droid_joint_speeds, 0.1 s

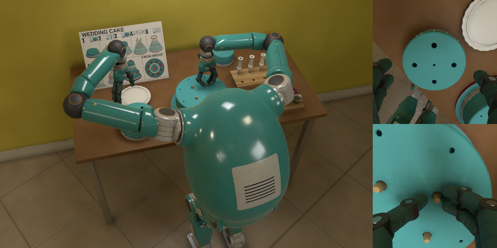R joints 102 55 -66 110 -92 94 -20, 466 -103 835, -1 -2 -100, 13 -99 2, 17, tips 0 -18 146, 12 17 147, -12 16 146. L joints 99 91 -56 115 -75 96 4, 449 304 938, -1 -1 -100, 68 -73 0, 107, tips 0 61 149, 12 -63 149, -12 -63 149. Torso joints 378. Base. Camera -763 486 2104, 61 -24 -76, -37 -93 0

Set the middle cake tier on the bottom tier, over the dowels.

[0.10, 0.01, 0.06, -0.01, 0.12, 0.09, 0.01, 0.57, 0.000, -0.072, 0.003, 0.000, 0.081, 0.003, 0.000, 0.086, 0.002, -0.09, 0.06, -0.03, 0.00, 0.02, -0.08, 0.21, 0.16, 0.000, 0.000, 0.000, 0.000, 0.000, 0.000, 0.000, 0.000, 0.000, 0.000, 0.000, 0.000, 0.00]
